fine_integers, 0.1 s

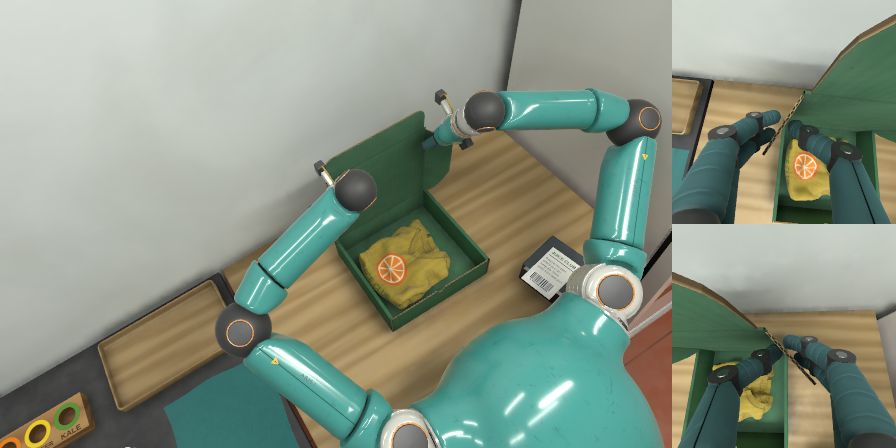R 551 -209 290, 57 1 -82, 0 -100 -2, 6, tips 0 -10 145, 12 7 145, -12 18 147. L 551 71 291, 58 1 -82, 2 -100 0, 10, tips 0 13 145, 12 -12 147, -12 -16 148. Base. Camera -66 297 1189, 52 -19 -83, -54 -83 -15
55087,-20896,28977,-29806,118,-9407,553,0,-1007,14459,1152,693,14506,-1152,1819,14750,55134,7127,29070,-29930,-278,-9471,988,0,1292,14549,1151,-1182,14652,-1152,-1630,14777,0,0,0

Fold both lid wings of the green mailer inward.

55086,-20893,28988,-29792,80,-9399,0,0,-900,14478,1151,793,14506,-1151,641,14368,55133,7123,29076,-29934,-275,-9473,0,0,1310,14580,1152,-1217,14664,-1152,-475,14391,1,-8,-3
